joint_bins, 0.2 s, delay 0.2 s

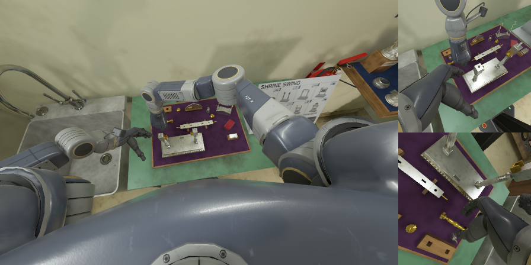R joints -18 70 -99 44 94 -68 -125, 461 136 97, 47 15 -87, -88 -1 -48, 40, tips 15 19 125, 24 75 126, 7 74 126, -10 40 66, -21 39 59. L joints 90 86 -125 128 69 -37 46, 288 188 207, -33 -40 -85, -94 14 30, 96, tips 15 12 123, 21 -106 124, 4 -106 125, -13 -107 122, -28 -104 102. Torso joints 736. Base. Head -9 67. Camera 91 -6 752, 38 -6 -92, -15 -99 0

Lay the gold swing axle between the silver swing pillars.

126 127 126 126 129 131 127 107 128 128 128 128 128 128 128 128 128 128 128 128 128 128 128 128 128 128 128 128 128 128 255 128 128 128 128 128 128 128 128 128 128 128 128 128 128 128 128 128 128 128 128 128
